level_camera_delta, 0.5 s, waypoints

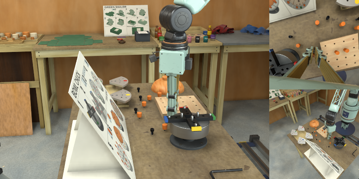R 134 469 1060, 0 100 1, 28 -1 96, 7. Base. Camera 507, 0 34 94, 100 1 0

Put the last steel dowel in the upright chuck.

R501478498500500500493 B500500500
